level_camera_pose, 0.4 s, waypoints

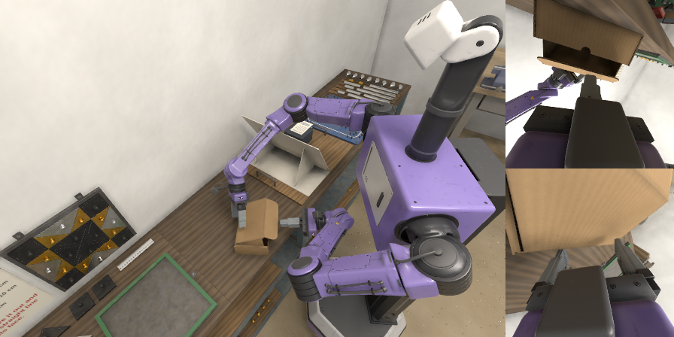R -135 884 572, -3 84 -53, 38 -49 -79, 90. L 43 866 533, -98 17 11, -9 10 -99, 0. Base. Camera 976, -6 72 69, 100 9 0
R466721393497584447538451421090 L511717383402517511491510401000 B500500500

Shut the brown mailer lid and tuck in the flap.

R466721393496584447537451421090 L507720391401503510490510401000
